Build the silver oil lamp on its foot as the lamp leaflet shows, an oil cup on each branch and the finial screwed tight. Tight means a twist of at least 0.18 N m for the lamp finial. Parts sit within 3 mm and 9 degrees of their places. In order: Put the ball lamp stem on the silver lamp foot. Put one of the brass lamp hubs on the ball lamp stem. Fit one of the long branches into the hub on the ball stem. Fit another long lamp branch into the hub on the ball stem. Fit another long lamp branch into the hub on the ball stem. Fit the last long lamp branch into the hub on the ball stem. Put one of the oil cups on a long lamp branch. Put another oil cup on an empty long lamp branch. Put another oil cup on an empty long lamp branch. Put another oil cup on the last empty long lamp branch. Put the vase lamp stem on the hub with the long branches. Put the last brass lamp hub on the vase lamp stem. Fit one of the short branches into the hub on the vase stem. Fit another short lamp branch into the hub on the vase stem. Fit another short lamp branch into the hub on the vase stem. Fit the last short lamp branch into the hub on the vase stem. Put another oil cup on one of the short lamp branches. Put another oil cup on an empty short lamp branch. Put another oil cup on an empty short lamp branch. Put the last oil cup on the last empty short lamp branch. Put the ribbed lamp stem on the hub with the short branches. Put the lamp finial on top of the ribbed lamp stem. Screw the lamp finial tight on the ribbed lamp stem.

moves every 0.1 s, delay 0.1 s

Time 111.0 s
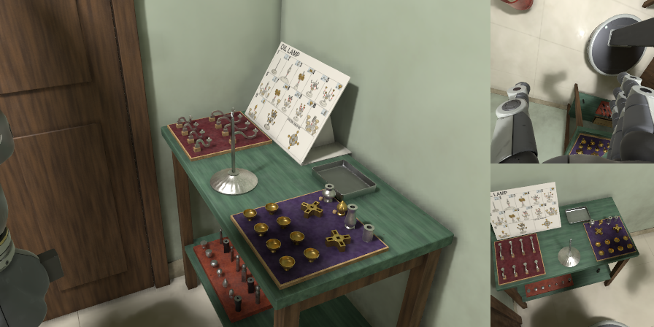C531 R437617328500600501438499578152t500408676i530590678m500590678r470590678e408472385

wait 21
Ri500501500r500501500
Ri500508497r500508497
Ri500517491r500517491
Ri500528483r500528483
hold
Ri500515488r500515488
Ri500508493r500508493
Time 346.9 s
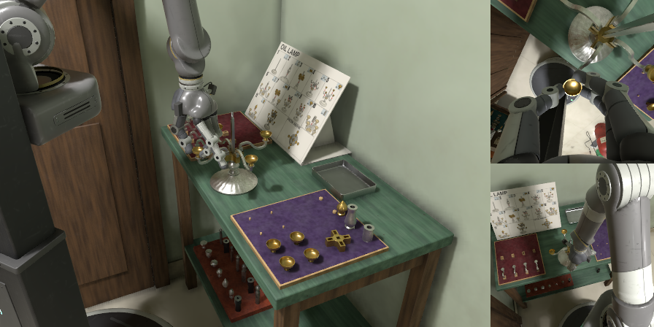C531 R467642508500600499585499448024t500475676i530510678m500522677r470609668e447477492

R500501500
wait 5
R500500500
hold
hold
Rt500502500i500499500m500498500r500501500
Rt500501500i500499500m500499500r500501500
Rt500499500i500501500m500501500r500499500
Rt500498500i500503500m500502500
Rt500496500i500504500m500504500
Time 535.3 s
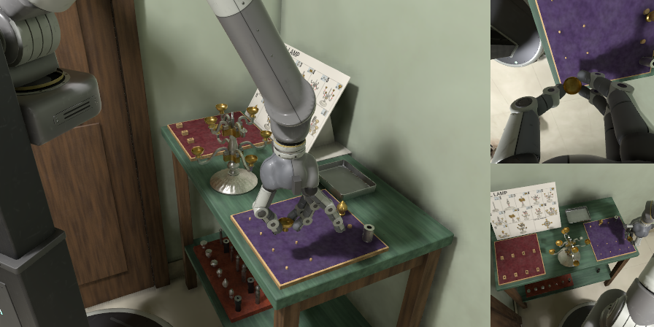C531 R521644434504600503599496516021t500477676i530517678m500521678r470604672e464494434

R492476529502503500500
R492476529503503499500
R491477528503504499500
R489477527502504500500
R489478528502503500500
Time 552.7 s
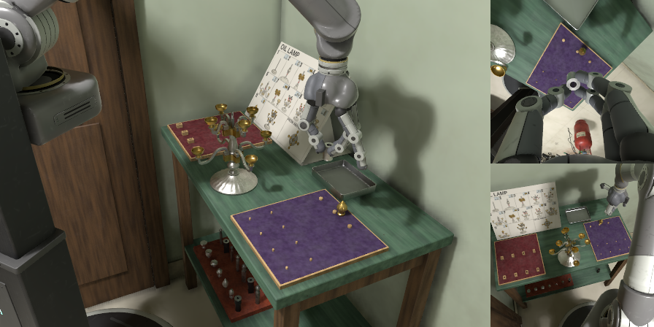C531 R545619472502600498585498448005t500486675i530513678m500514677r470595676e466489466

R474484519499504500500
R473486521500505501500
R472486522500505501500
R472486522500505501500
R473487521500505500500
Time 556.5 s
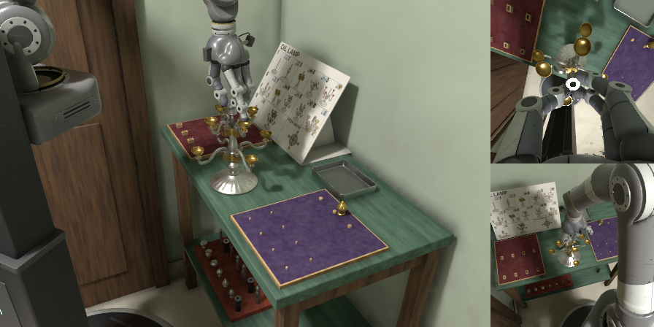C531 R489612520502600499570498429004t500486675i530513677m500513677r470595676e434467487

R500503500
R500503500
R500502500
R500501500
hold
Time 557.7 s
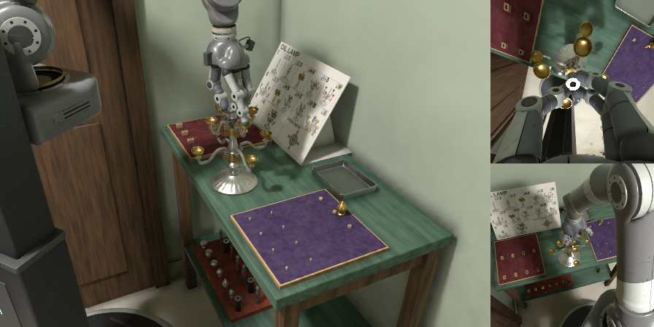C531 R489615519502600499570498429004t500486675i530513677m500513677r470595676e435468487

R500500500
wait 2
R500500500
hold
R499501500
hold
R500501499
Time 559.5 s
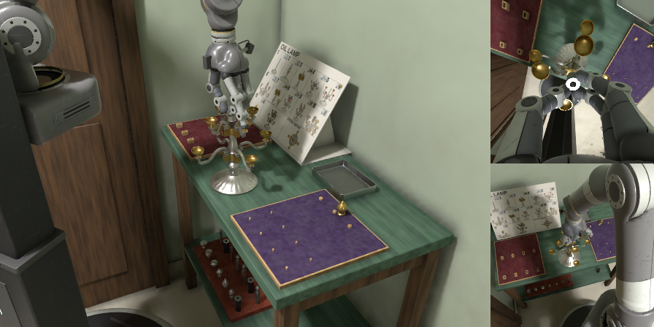C531 R489617519502600499570498429004t500486675i530513677m500513677r470595676e436469488

hold
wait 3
R500501500
hold
R501502500
R500502500
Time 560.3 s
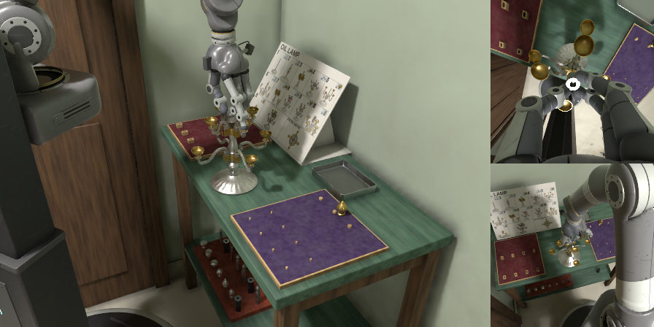C531 R489617519502600499570498429004t500486675i530513677m500513677r470595676e437469488

R500502500
R500502500
R500502500
hold
R500501500
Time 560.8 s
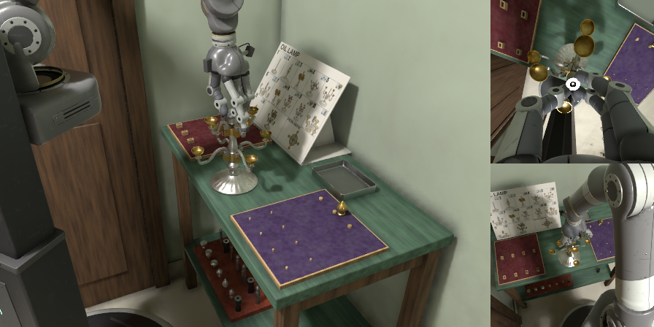C531 R489619519502600499570498429004t500486675i530513677m500513677r470595676e438470489

R500502500
hold
hold
hold
Ri500496499m500498500
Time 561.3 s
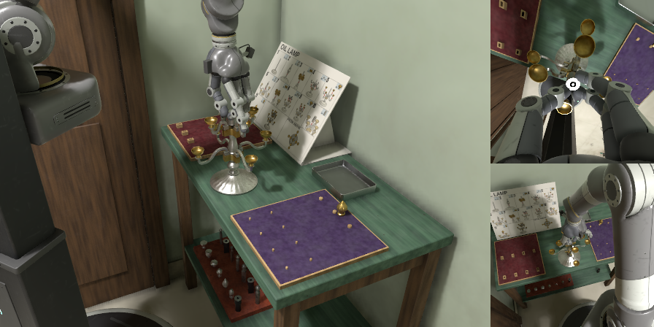C531 R489619519502600499570498429004t500486675i530513677m500513677r470595676e438470489

Rt500501500i500499500m500499500
Rt500499500i500501500m500501500
Rt500498500i500502500m500502500
Rt500497500i500503500m500503500
Rt500496500i500504500m500504500
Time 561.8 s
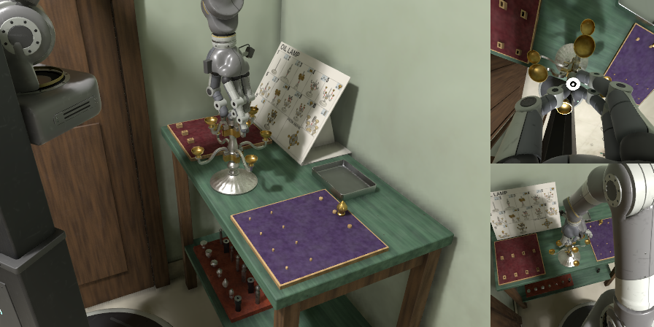C531 R489619519502600499570498429008t500484675i530516678m500515677r470595676e438470489

Rt500493500i500505500m500504500r500515492
Rm500504500r500520489
Rm500503501r500519488
Rr500515489
Rr500511491
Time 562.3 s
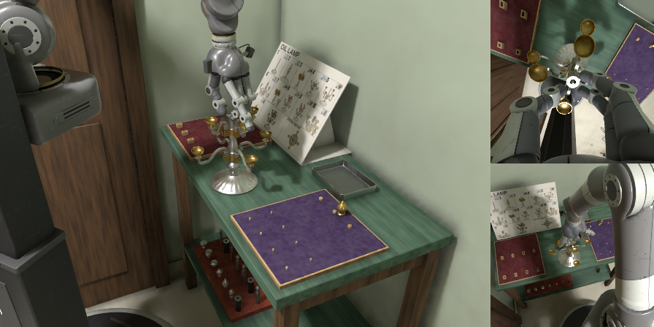C531 R489619519502600499570498429020t500477675i530521678m500521678r470615665e438470489

hold
Rr500504497
hold
hold
R499492500
R500483500
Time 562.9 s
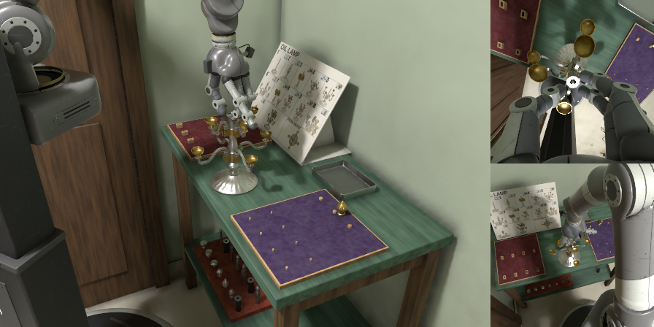C531 R489618519502600499570498429021t500477675i530521678m500521678r470625657e437469489

R504475498500497500500
R511473496500494500500
R523483489500491501500
R533494483500489501500
R537501480500489501500
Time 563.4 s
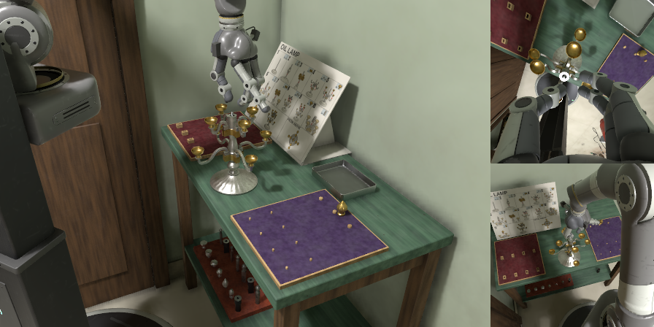C531 R496608516502600499577498436021t500477675i530521678m500521678r470625657e434467484

R536504480499490501500
R533508481499490500500
R532512481500491500500
R534513481500491500500
R535513481500491500500e526518488
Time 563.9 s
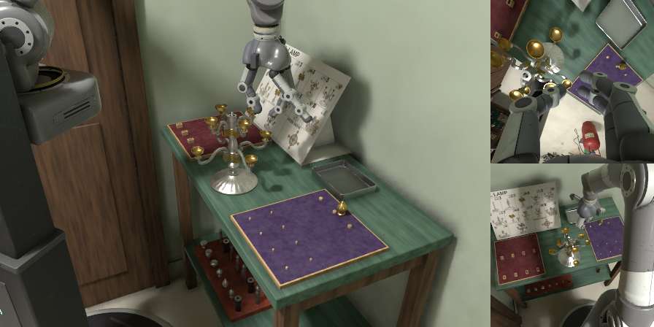C531 R515612505501600499588499453021t500477675i530521678m500521678r470625657e447473480

R534513483500491499500
R534512482500491499500
R533512483500492500500
R532514482500492500500
R530520482500492499500
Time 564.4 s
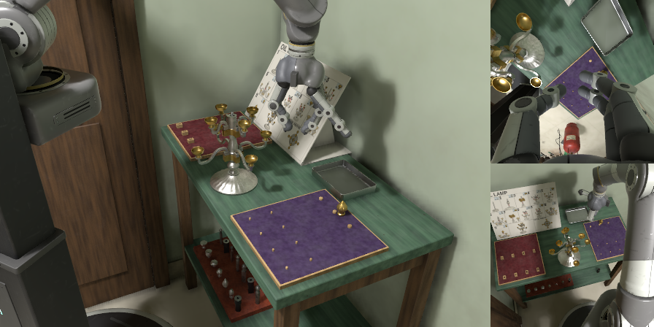C531 R534619495500600499595500468021t500477675i530521678m500521678r470625657e461484475

R528525482500493499500
R527527483500495499500
R526527485500495499500
R525528485500495499500
R524528486500495499500
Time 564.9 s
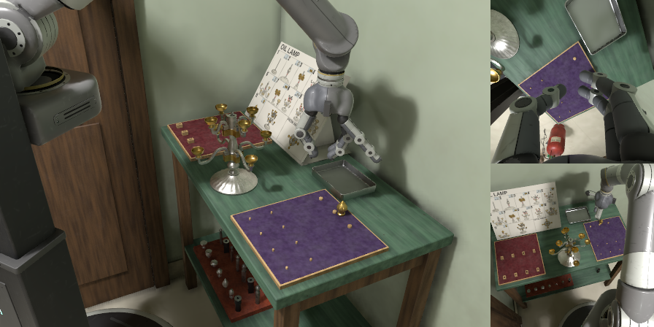C531 R549633486500600499598500480021t500477675i530521678m500521678r470625657e474500470

R525527486500494499500
R524527487500495499500
R518527490500497499500
R510525494
R505519497500499499500
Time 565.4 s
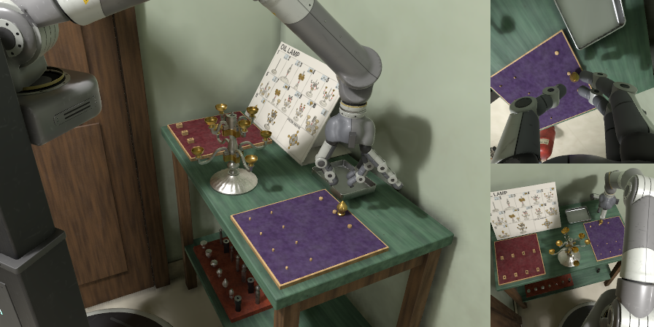C531 R561649479500600499599500489021t500477675i530521678m500521678r470625657e483519467

R502513499
R500507500
hold
hold
hold
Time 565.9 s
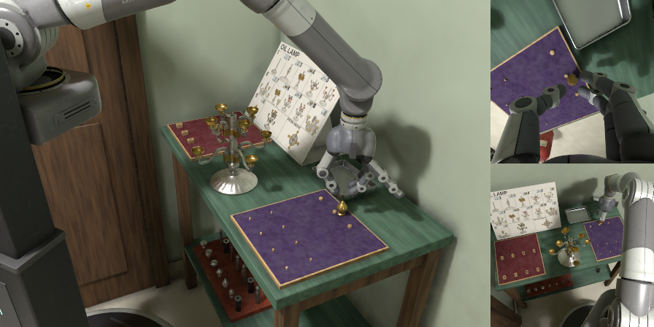C531 R562654479500600499599499489021t500477675i530521678m500521678r470625657e485524467

R500500500t500496502i500506502m500504501
Rt500481506i500521505m500520505
Rt500460507i500558503m500543505
Rt500443501i500580488m500553500
Rt500450496i500568480m500548495
Ri500539482
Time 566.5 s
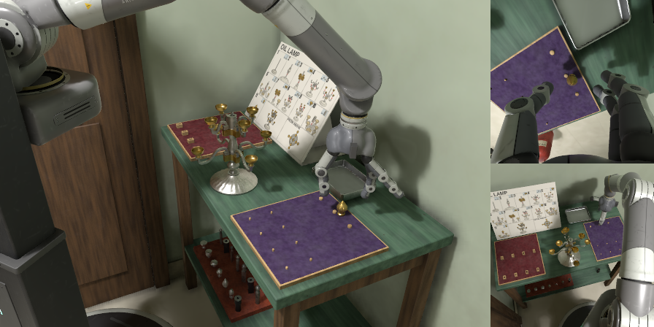C531 R562654479501600499599499489096t500442683i530577683m500561684r470625657e485524467

Rt500482494i500516490
Ri500513489
Rt500495498
R500500500500499500500t500506499m500493499
R500502500500497500500t500512499m500489499e501502495
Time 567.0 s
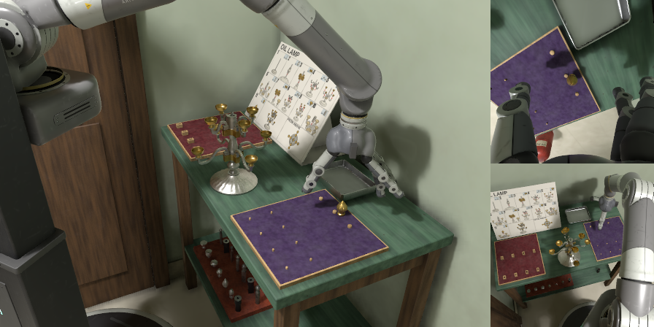C531 R562654479501600499599499489152t500408676i530623658m500589679r470625657e485524467

R500504499500495500500t500510499m500490499
R500505499500492500500t500509499m500489500
R500504500500490500500t500507500m500488500
R500504500500490500500t500507500m500488500
R500504499500490500500t500507500m500489500
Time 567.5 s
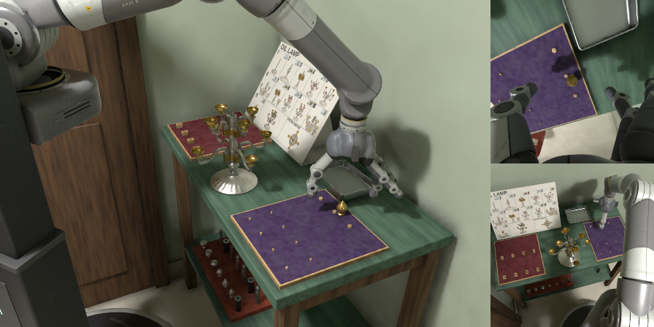C531 R562656478500600499600500501126t500423676i530624657m500572678r470625657e486525465

R501505499500490500500t500507500m500488500
R501505499500490500500t500507500m500488500
R500505500500490500500t500508499m500488500
R500505500500491500500t500509499m500488500
R500505500500492500500t500509500m500488500
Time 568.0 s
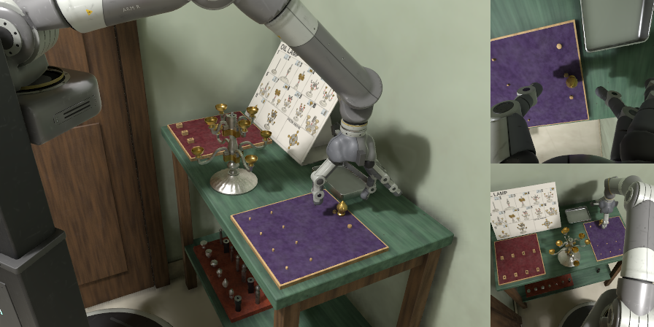C531 R562658478500600500598500521097t500433676i530624657m500553678r470625657e486528463

R500505500500492500500t500510500m500488500
R500506499500493500500t500510500m500488500
R499507499500493500500t500510500m500495500
R499507500500493500500t500510500m500495500
R499507500500495500500t500512500
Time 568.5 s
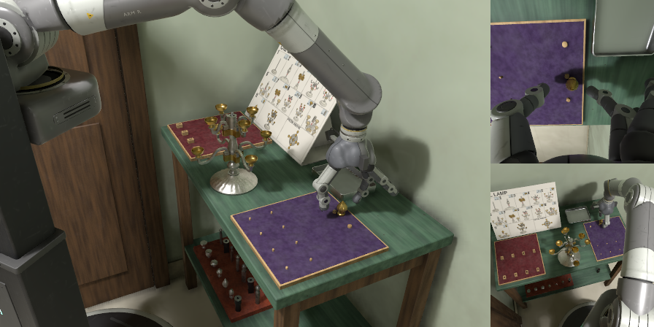C531 R562662478500600500593500536067t500446676i530624657m500537678r470625657e487531462

R500506500t500512500
R500506501t500512500
R500505501t500502499i500500501m500495499
R500504501t500503500m500499500
R500503500t500502500m500498500
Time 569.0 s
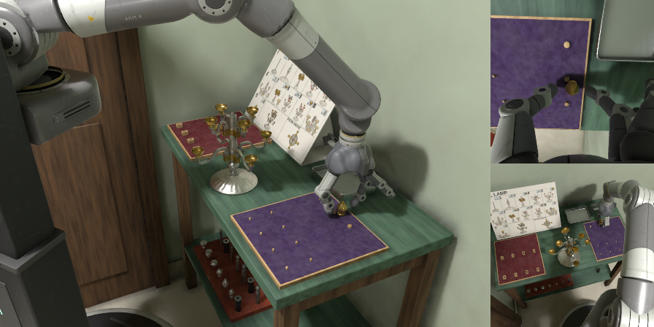C531 R561665478500600500592500540049t500461676i530625656m500533678r470625657e487534462

Rt500506499i500497502m500494498r500498502
Rt500501500i500499500m500500499r500500499
Rt500501500i500501499m500503500
Rm500505501r500502498
R500500500t500501500m500503501r500505496
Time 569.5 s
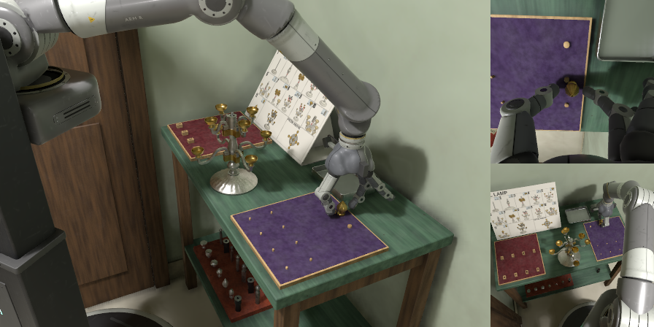C531 R562666478500600500592500540044t500464676i530624658m500531677r470621660e488534463

Rt500504500m500496500r500504496
Rt500504500m500496500
Rt500504500m500496500
Rt500504500m500496500
Rt500504500m500496500
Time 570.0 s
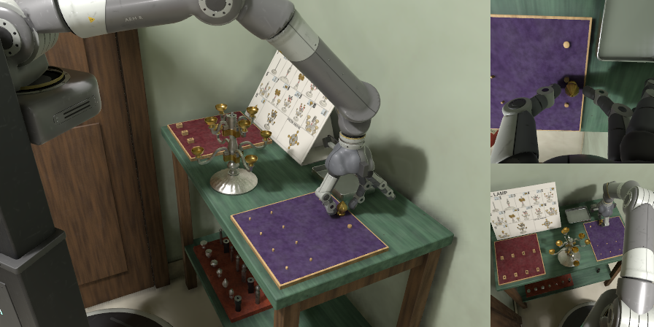C531 R562666478500600500592500540039t500467676i530625657m500529678r470624657e488535463

Rt500504500m500496500
Rt500504500m500496500
Rt500504500m500496500
Rt500504500m500496500
Rt500504500m500496500
